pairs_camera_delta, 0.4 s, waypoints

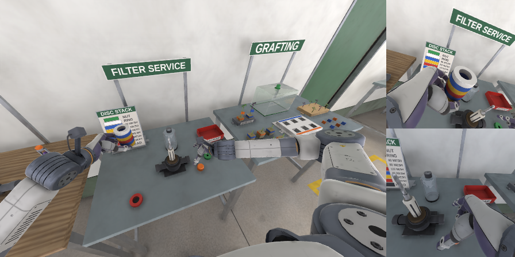R 8 130 660, -53 64 55, 0 -65 76, 71, tips 15 -12 123, 15 105 124, 6 44 74, -10 41 66, -21 39 59. L -273 56 522, 63 10 77, 63 51 -58, 29, tips 14 -15 124, 16 -78 126, 5 -40 64, -10 -42 57, -22 -41 51. Base. Camera 648, 0 -76 -65

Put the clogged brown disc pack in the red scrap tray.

R: position x=-35 y=+14 z=+12 grip=-20 thumb thumb_x=+0 thumb_y=+13 thumb_z=+3 index index_x=+0 index_y=-10 index_z=+3 middle middle_x=+0 middle_y=+0 middle_z=-1 ring ring_x=+0 ring_y=+0 ring_z=+0 little little_x=+0 little_y=+1 little_z=-1 | L: position x=+0 y=+0 z=+0 grip=-15 thumb thumb_x=+2 thumb_y=-23 thumb_z=-5 index index_x=+2 index_y=+25 index_z=-5 middle middle_x=+0 middle_y=+0 middle_z=+0 ring ring_x=+0 ring_y=+0 ring_z=+0 little little_x=+0 little_y=+0 little_z=+0 | base forward=+0 left=+0 turn_left=+0.0
